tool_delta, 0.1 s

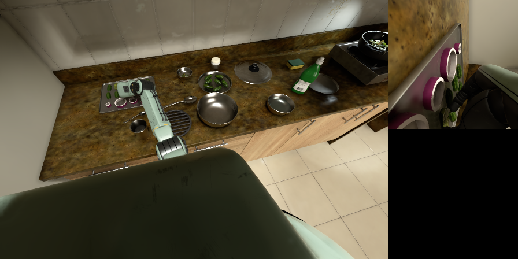R -378 647 680, -13 62 77, -99 -2 -15, 17, tips 20 31 149, 20 81 150, 8 53 90, -14 48 80. Base. Head 76 58. Camera 1526, 0 85 53, 100 0 0

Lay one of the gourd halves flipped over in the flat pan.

R510500508500499500501t500500500i500500500m500500500r500500500 B500500500
